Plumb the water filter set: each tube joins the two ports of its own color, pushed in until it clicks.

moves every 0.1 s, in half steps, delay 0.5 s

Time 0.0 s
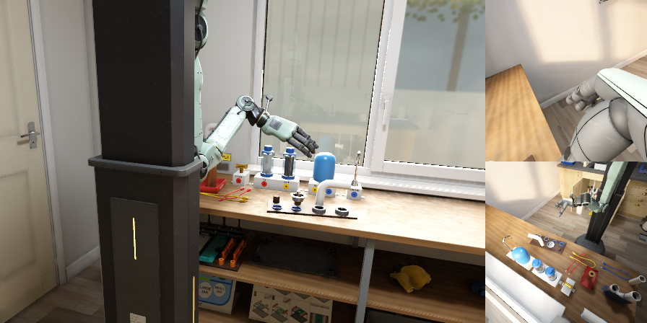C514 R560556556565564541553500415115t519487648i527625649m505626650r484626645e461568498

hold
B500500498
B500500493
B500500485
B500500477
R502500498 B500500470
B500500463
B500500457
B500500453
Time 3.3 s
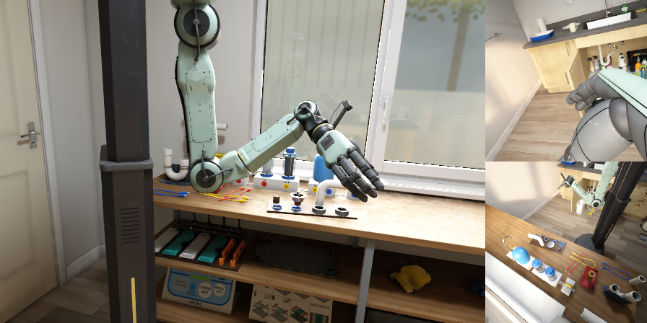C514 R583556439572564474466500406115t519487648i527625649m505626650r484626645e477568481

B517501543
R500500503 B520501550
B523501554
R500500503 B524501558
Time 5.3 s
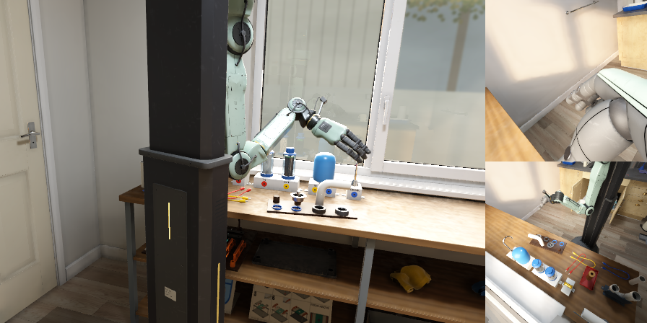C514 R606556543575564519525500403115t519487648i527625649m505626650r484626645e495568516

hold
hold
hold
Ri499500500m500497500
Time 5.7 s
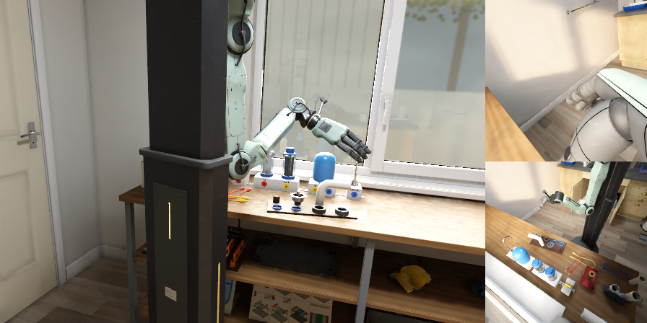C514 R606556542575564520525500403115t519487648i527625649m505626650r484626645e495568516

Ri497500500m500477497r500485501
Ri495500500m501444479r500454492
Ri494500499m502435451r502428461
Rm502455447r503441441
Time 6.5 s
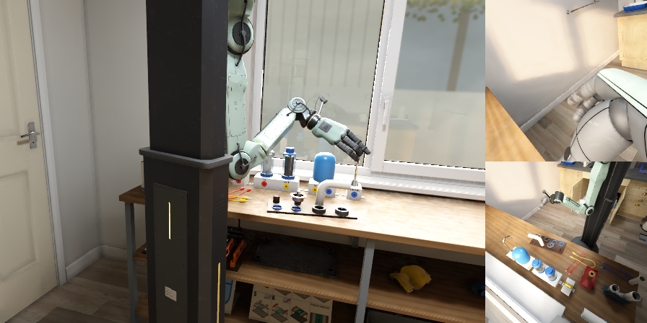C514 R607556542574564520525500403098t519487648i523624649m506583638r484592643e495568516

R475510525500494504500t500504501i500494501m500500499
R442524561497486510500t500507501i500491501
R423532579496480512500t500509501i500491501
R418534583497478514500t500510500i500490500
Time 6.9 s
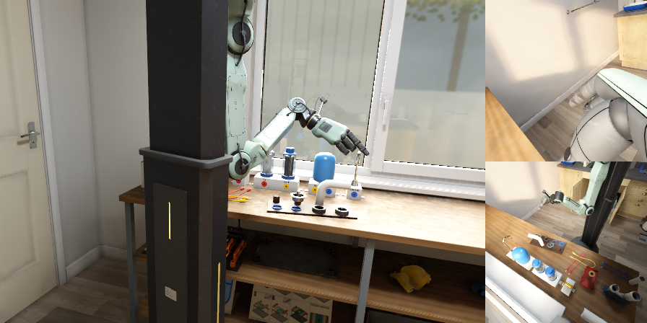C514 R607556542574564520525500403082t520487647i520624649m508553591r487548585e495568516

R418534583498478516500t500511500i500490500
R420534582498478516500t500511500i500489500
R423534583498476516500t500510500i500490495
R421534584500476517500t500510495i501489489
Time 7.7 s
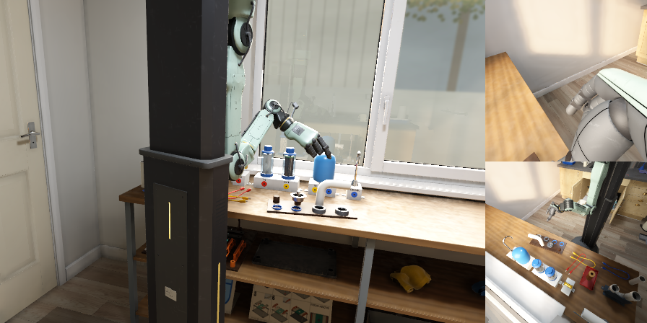C514 R579567570558575532546502411053t520506649i520603650m508553590r487549580e490569513

R419534585503476507500t501508495i501494499
R419534585501476504500t501510497i501495500
R419534585499478503500t500508499i500496500
R418534583498480501500t500504500
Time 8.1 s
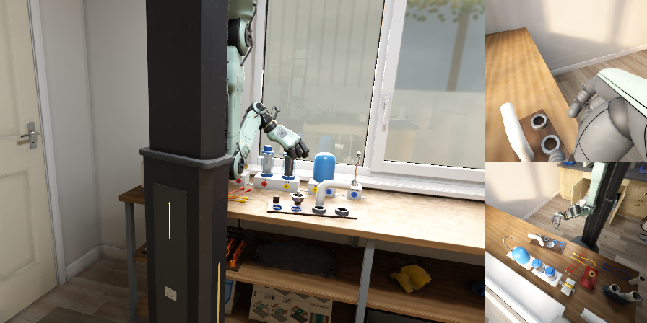C514 R563574586546579540559507419034t521519637i522590634m508553590r487549580e491569514

R419534585496480500500t500501500i500498500
R419534585493480498500t500501500
R418534583493482498500t500502500
R420532582491482499500t500502499i500496499m500500499
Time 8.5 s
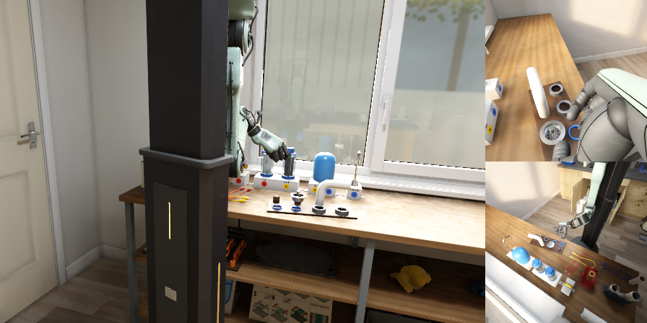C514 R543583607534581548573509432018t522529629i523581630m508553590r487549580e491568518

R427530578491482499500t500499500i500499500m500499500
R433528571492484501500t500501500i500501500m500500501
R438524562493484503500i500501500m500500501
R446520555494486502500
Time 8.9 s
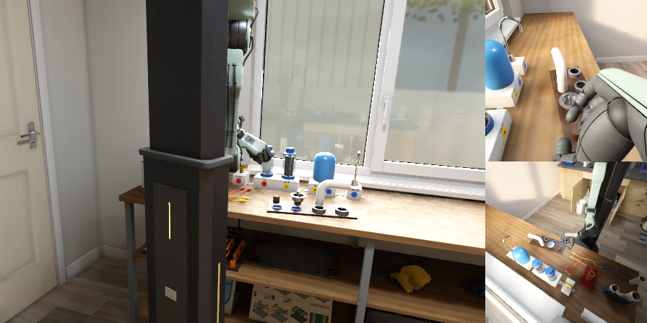C514 R527589624530582549581506441015t522532629i523579630m508553590r487549580e488567529

R467512536496490501500
R488504513
R498500501
hold
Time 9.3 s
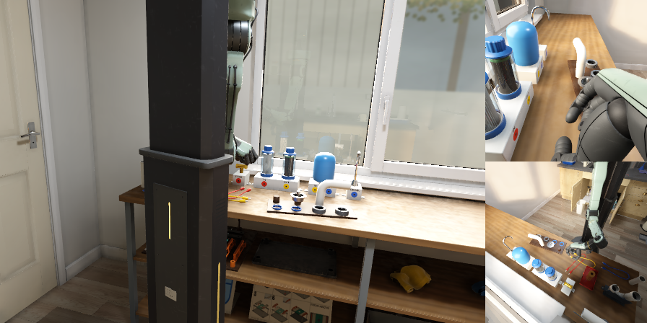C514 R508597642525585546588500452013t522534629i523578630m508552590r487549580e483564543

hold
R501506502
R501518502e500518500
R500532500e500536500
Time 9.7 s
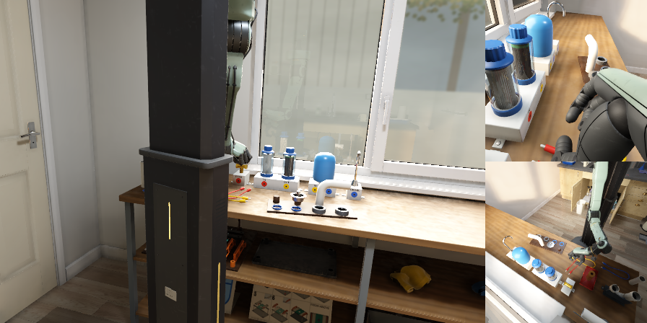C514 R502600648522587545590499457011t522535629i523578630m508552590r487549580e480561549

R501544497e499544498
R500550500e501542497
R500548500e500540500
R500540500e500540500
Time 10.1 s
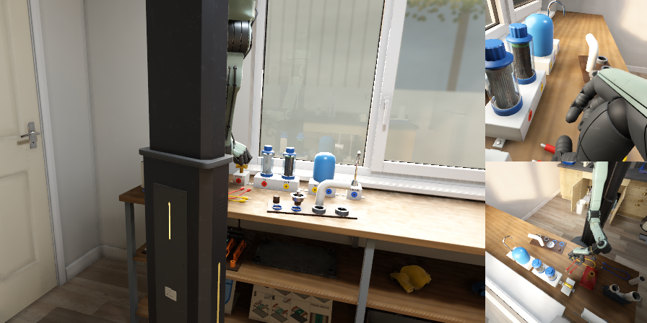C514 R502601649521587545590500457011t522535629i523578630m508552590r487549580e481561549

R500538500e500540500
R500540500e500540500
R500538500e500540500
R500534500e500540500
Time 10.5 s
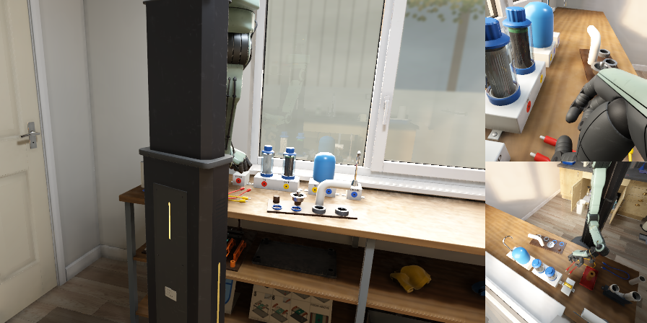C514 R502610648521587545590500457011t522535629i523578630m508552590r487549580e481570549

R500526500e500540500
R500512500
hold
hold
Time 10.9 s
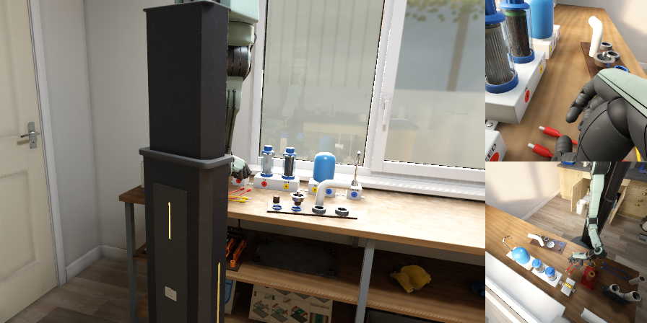C514 R502620648521587545590500457011t522535629i523578630m508552590r487549580e481579549

hold
hold
R499522509500506500500t500501500
R498542516500510500500t500504499i500496499m500500498r500500499
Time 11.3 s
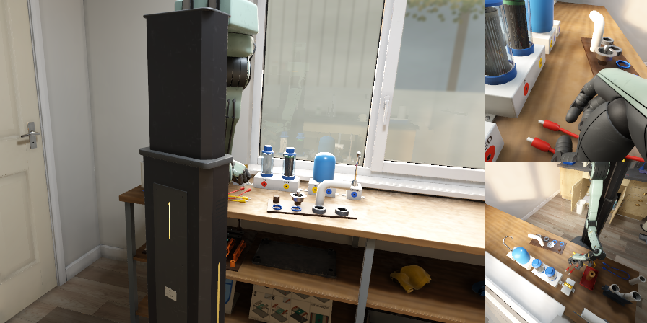C514 R502624649521587545590500457011t522535629i523578630m508552590r487549580e481586549

R496546519500510500500t500501500i500499500m500500499r500500501
R496542517500508500500t500503499i500497499r500499500
R498534511500506500500t501509497i501492497m500500497r500500497
R500526506t500499500i500500501m500500501r500500499
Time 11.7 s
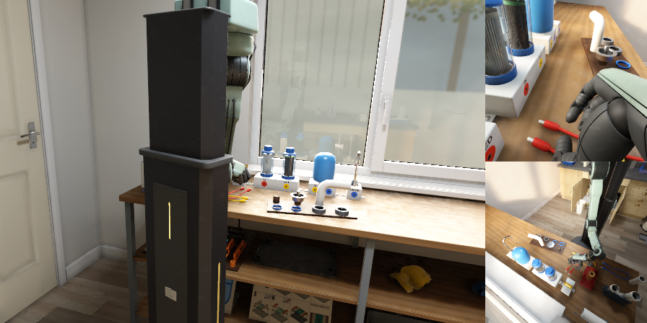C514 R502625649522587545590500457011t522535629i523578630m508552590r487549580e481586549

R501522504t501503499i501496499m500500499r500501499
R503518501t499495502i499504502m500500502r500500502
R503510501
R500504500i499504502
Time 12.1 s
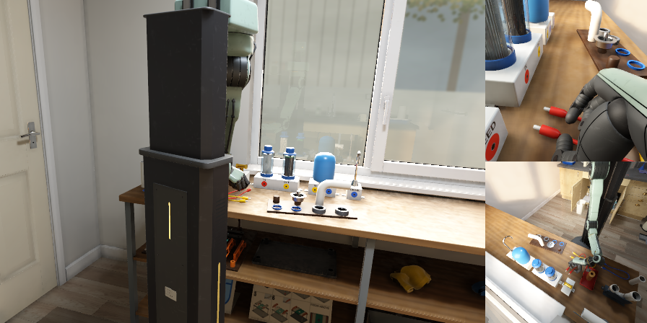C514 R502635653525587543587499450007t522538628i524575630m508552589r487548580e479583556

Ri499503501r500500501
hold
Rr500500501
hold
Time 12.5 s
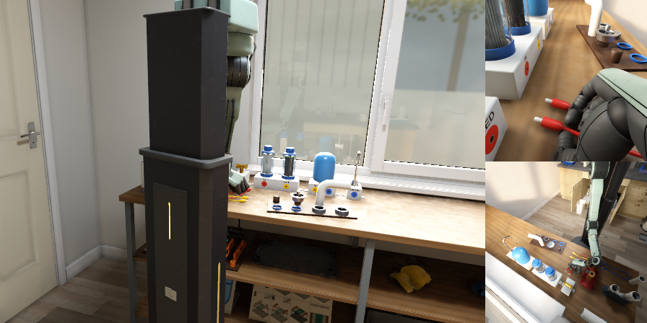C514 R502639653526587543586499450004t522539628i524573629m508552588r487549579e479582558

R500504500
Rt501500500
R500504500
hold
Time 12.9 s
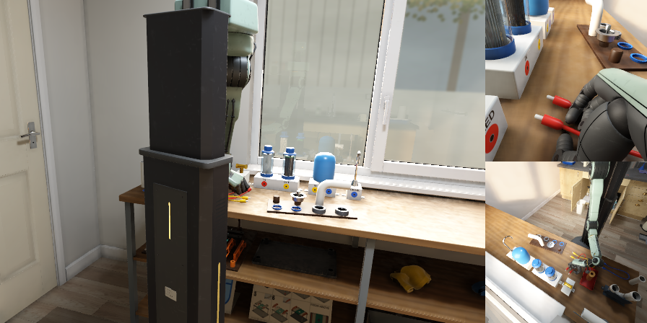C514 R502640653525587543586499450008t522537628i523576631m508552589r487548580e479582558

Rt500500501
hold
Ri500499500
Rt500504500i501495500
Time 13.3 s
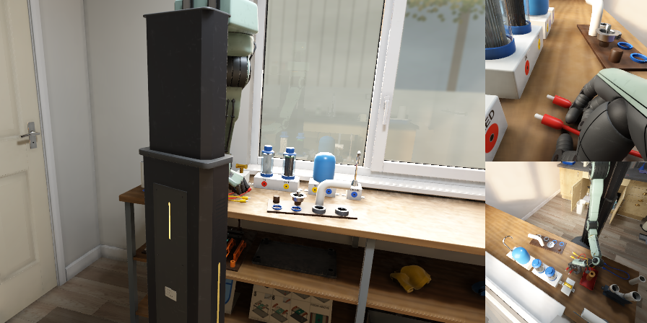C514 R502640653525587543586500450008t522537628i523576631m508552589r487548580e479582558

hold
Ri500495500
Ri500495500
Rt499502500i500495500
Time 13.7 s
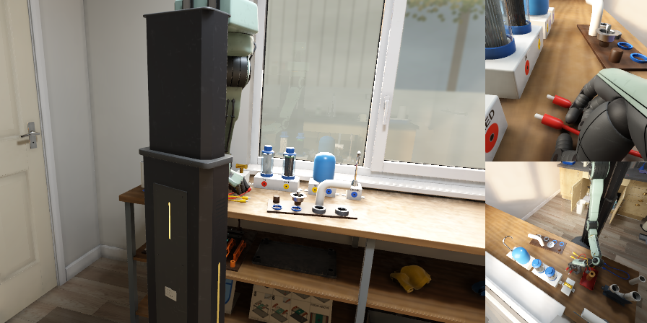C514 R502640653525587543587499450008t523537628i523576631m508552589r487548580e479582558

Ri501495500
Rt499503501i501495500
Rt499503501i500495500
R502504499t499504500i500495499
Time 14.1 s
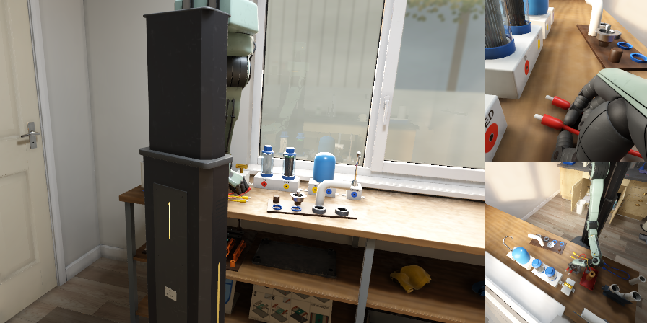C514 R502640653525587543586499450002t523541628i524572631m508552589r487548580e479582558

R502504499t500499500i501494499
R502496499t499499500i501494498
R501486502t500505497i501494496r500500499
R488474509t501517491i503486490m500500497r500500497
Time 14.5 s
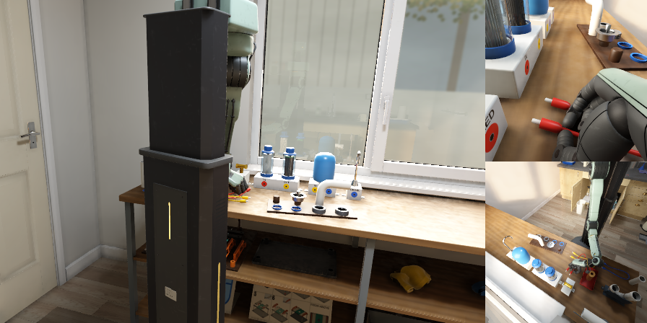C514 R502640653525587543586500450000t523543629i525566631m508552589r487548580e479582558

R479468512t502520490i504484489m500500496r500500496
R484478508t502514493i503488492r500500496
Rm500500496r500500496
Rt502514493m500500496r500500497
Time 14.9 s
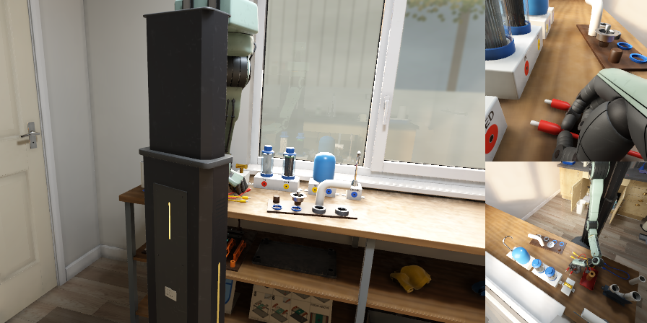C514 R502639653525587543586500450000t523542629i525563632m508552589r487548580e479582558

Rm500500496r500500497
R500498500501498502500m500500496r500501497
R496492500497490514500m500500496r500501497
R492486497491482527500r500501497
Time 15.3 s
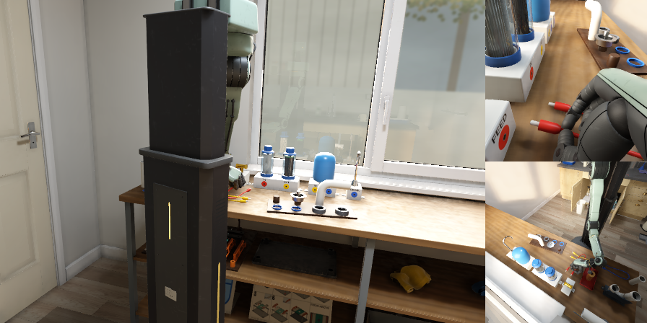C514 R499634655525587543586500450000t522544629i525563631m508552585r487548576e477581560

R486492492491484527500m500501497r500501497
R480502488492488518500
R486504492495494508500m500501498r500501498
R494502500499498503500m500501499r500502499
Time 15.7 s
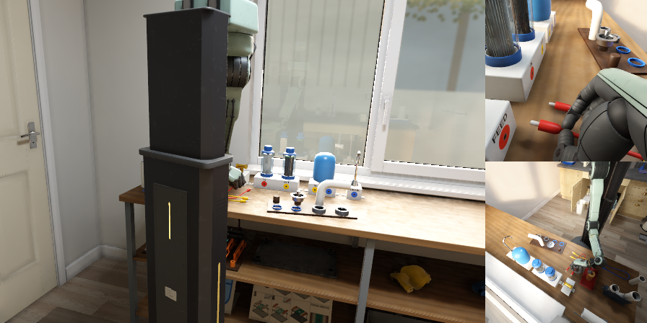C514 R498634655523587543587501451000t522544629i525563631m508552580r487549572e477581559

hold
hold
R505500513
R508502527
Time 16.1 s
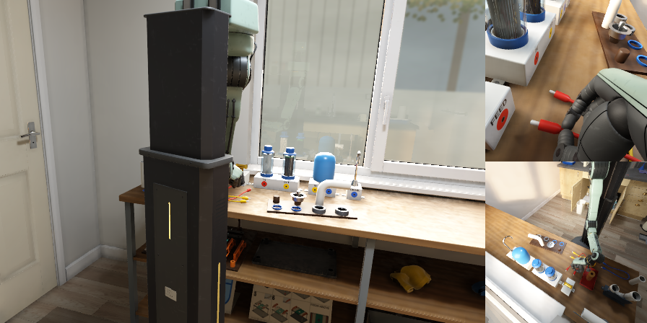C514 R494633653503592539591513460000t522544629i525563631m508553577r487550568e480583556

R510502531
R508502527
R507500523
R506500515
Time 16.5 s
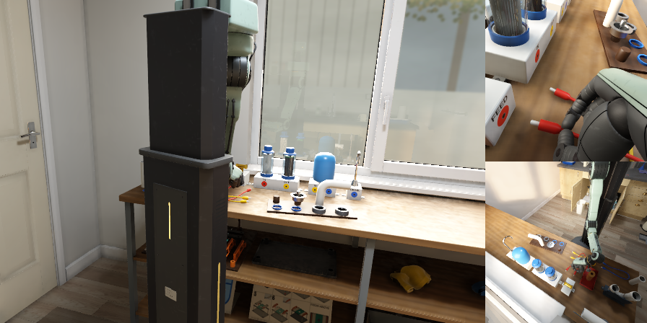C514 R494633654503592539591514461000t522544629i525563631m508554576r487552567e480583556

R504500509500498500500
hold
hold
hold
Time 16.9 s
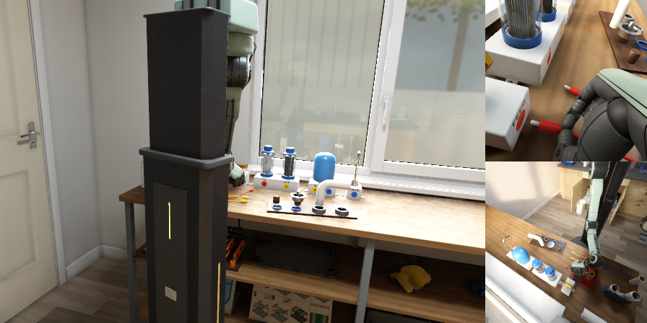C514 R496634660503592539591514461000t522544629i525563631m508554576r487552567e480580561

hold
hold
R500502500
hold
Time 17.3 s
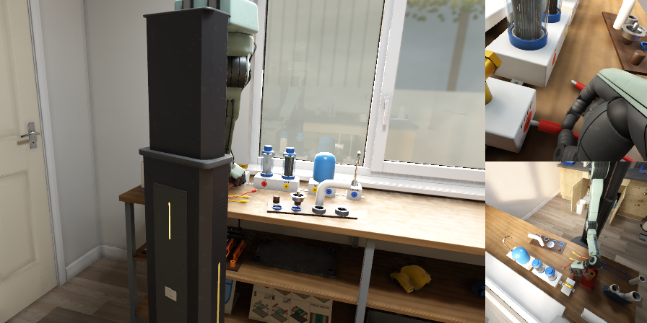C514 R497634662502592539591514461000t522544629i525563631m508554576r487552567e480579563

R501500504
R502500506
R503500507
R501498508
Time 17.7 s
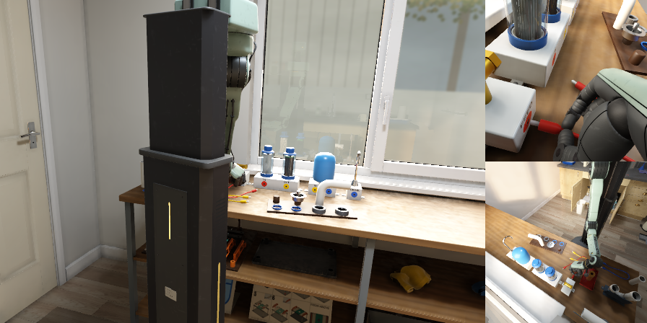C514 R497634662502592539591514461000t522544629i525563631m508554576r487552567e480579563

R501498508
Rt502517491i503485490
Rt503519490i504482488
Rt503522488i504480486
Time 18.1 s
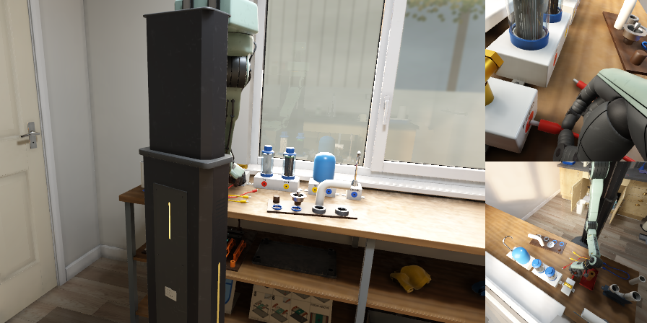C514 R497634663502592539591514461000t522544629i525563631m508554576r487552567e480579564

Rt504524485i505478483
Rt504526483i506476481
R500498506t504527482i506474480
R499498498
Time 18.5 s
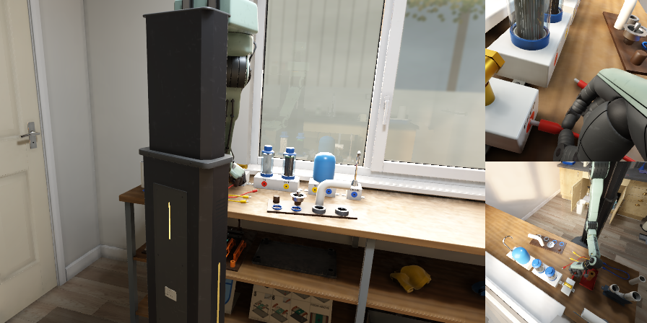C514 R497634663502592539591514461000t522544629i525563631m508554576r487552567e480578565

R497498493
R497500493t504525484i506476482
Rt503522487i505479485m500500498r499500499
Rt503518490i504483488m500501497r499501497
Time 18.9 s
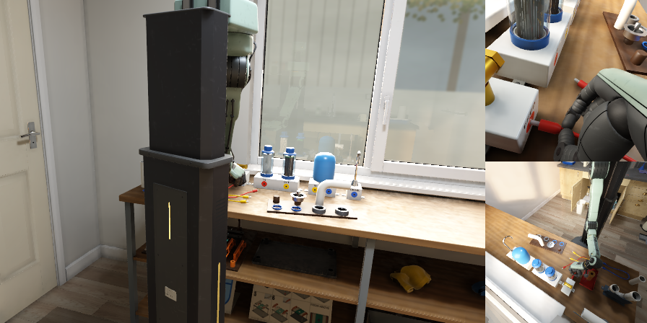C514 R497634663502592539591514461000t522545629i525563631m508554576r487552567e480578565

Rt502514493i503486491m500501498r500501498
Rm500500501
Rr500500501
hold
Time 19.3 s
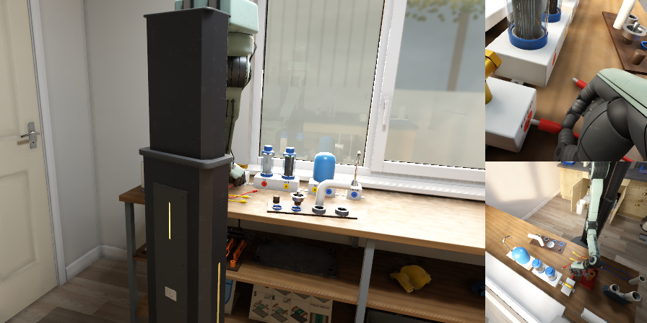C514 R496634662502592539591514461000t522545629i525563631m508554576r487552567e480579563

R499498498
R497496499r500499501
R496494501
R497496503m500500501
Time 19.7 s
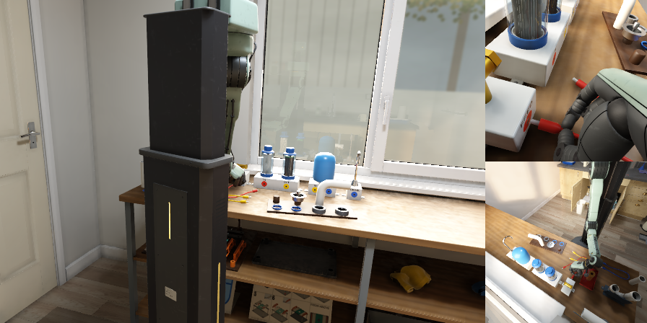C514 R496634662502592539591514461000t522545629i525563632m508555574r486553566e480579563

R500498504
R502500506
R503500507
R503500507
R503498507
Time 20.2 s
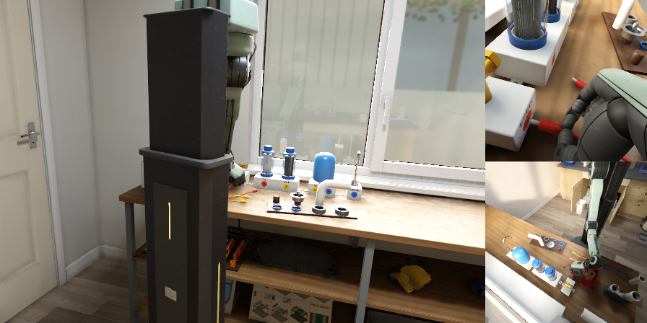C514 R496633662502592539591514461000t522545629i525563632m508554575r486552567e480579563

hold
Rt502517491i503484489
R500500504t503520489i504481487
Rt503522487i504479485
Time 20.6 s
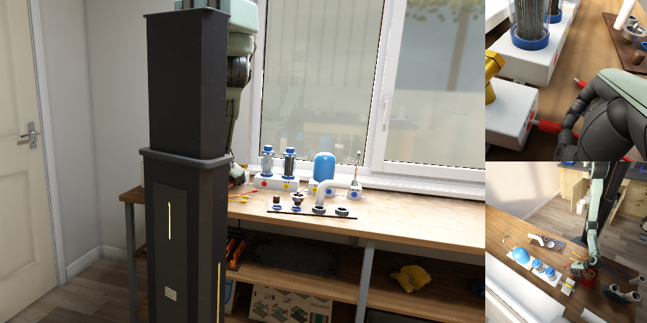C514 R496633663502592539591514461000t522545629i525563632m508554576r486552567e480578564

Rt504524484i505477482
Rt504527481i506474479
Rt504528481
R503498507
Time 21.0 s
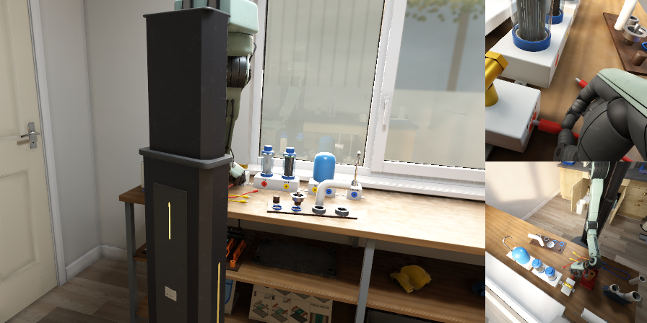C514 R496633664502592539591514461000t522545629i525563632m508555576r486552567e480578565

R503498514
R505498518
R505496519
R504494522
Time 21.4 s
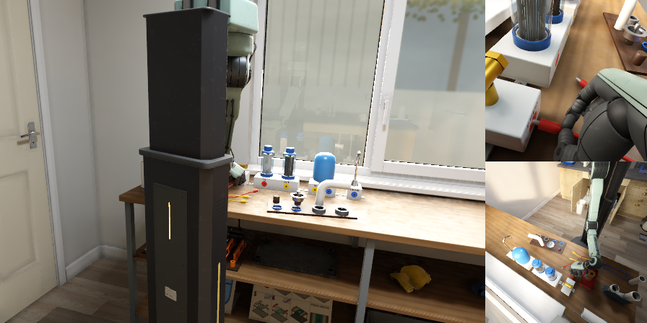C514 R496633664502592539591514461000t522545629i525563632m508555576r486552567e480578565

R503494525
R504494526
R505494530
R504496528
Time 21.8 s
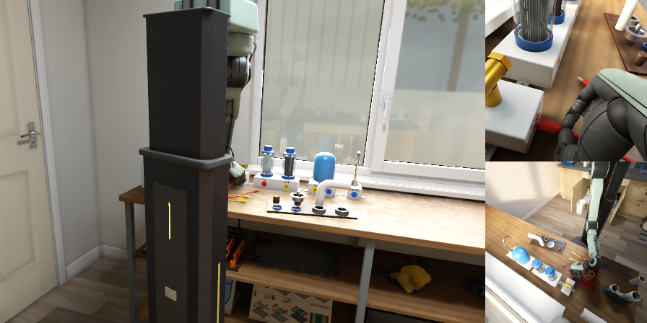C514 R497633665503592538591514461000t522546629i525563632m508555576r486552567e480577567

R504492526
R504492528
R504492526
R503492518
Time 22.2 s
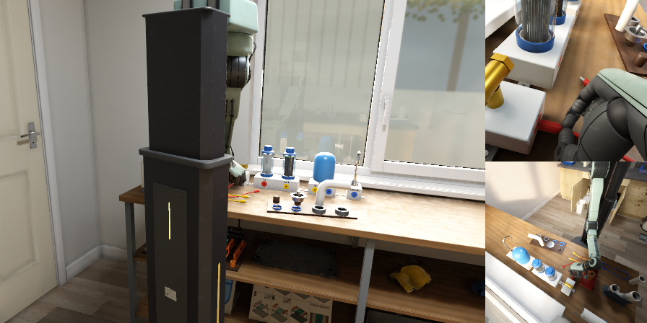C514 R497633665503592538591514461000t522546629i525564632m508555576r486552567e480576568

R499494509
R498496501t505527481
R499498496
hold
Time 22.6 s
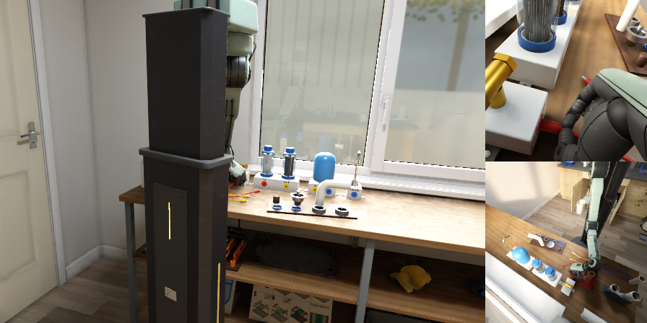C514 R497633666503593538591513461000t522546629i525564632m508555576r486552567e480576569

hold
hold
Rt503518488i504484487m500499504r500499503
Rt501501496i500502495m500499507r501497508
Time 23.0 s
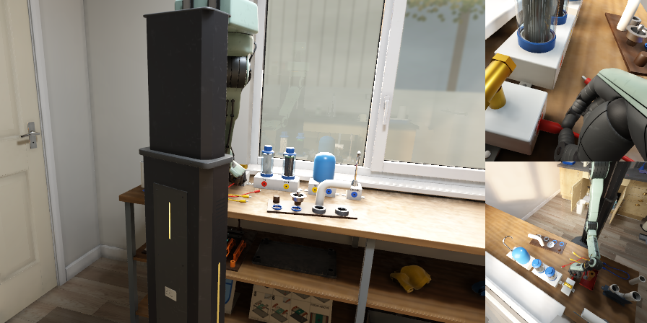C514 R497633666503592539591514461000t522546629i525563632m508555576r486552567e480577567

Rt500489500i498514498m500498507r500498507
R499498496t500487501i498515499m500499509r500499507
Rt499488501r500499506
Rt500496500i499504501m500500505
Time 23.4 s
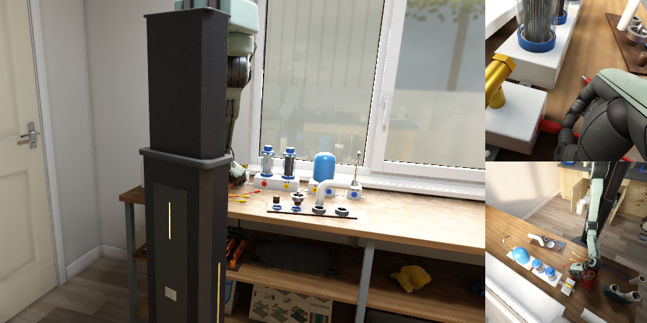C514 R497633666502592539591514461000t522546629i525563632m508555576r486552567e480577567

hold
R504498494502506499500t500501500i500499500
R518482469506522493500i500499500
R534472444510538487500
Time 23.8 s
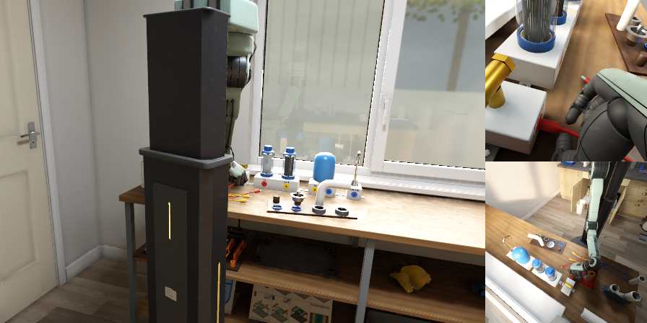C514 R497633666502592539591514461007t522538629i524575630m508552584r486549575e480577567

R552486430507544484500
R566502432502544484500
R570512437497542482500
R561512446494538483500
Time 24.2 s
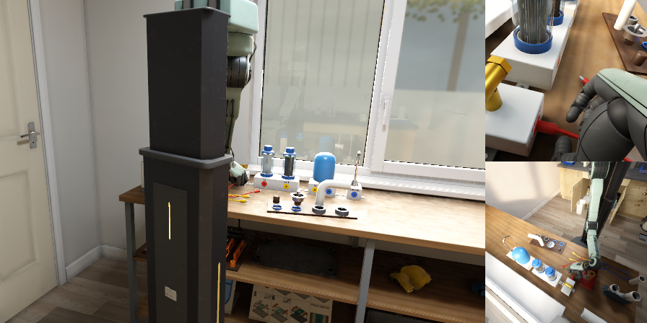C514 R498632664505592540590514458013t522534629i523579630m508552589r487548580e480577567

R535508467494522490500
R511502489
hold
hold
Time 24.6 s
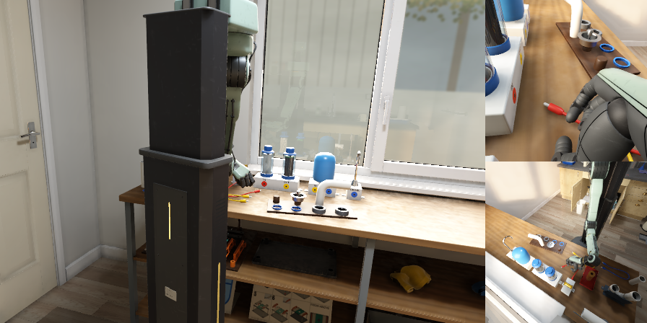C514 R509629651525588540575508435012t522534629i523578630m508552589r487548580e482581561

R509516507
R517530511500498500500
R514530509
R507524506
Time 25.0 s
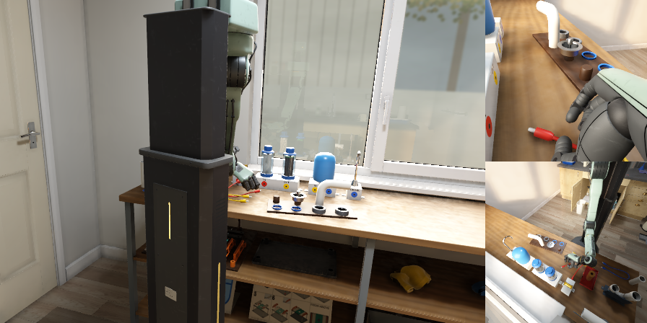C514 R518631643538587532563500423012t522534629i523578630m508552589r487548580e484580562

R503522503
R502520499
hold
R500504500
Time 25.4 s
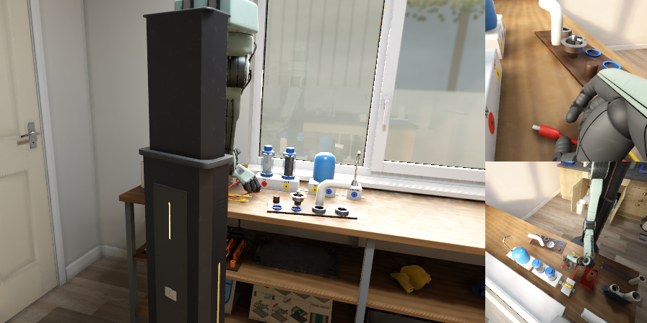C514 R520635645538587532564500423012t522534629i523578630m508552589r487548580e484580563

R500502500500500500500
hold
Rt500501500i500498500
Rt500504500i501495500
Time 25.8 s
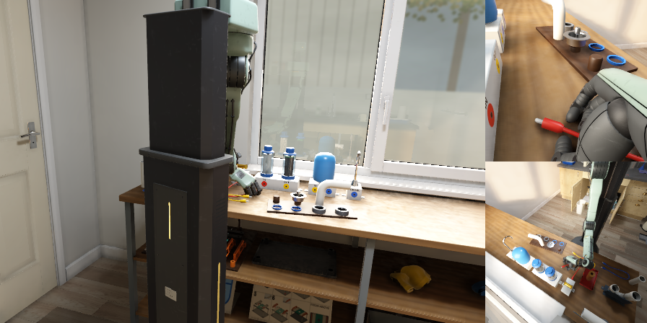C514 R521640646539587532564500423012t522534628i523578630m508552589r487548580e484579564

hold
R502502499i501495500
Rt499502500i500495500
Ri500495500
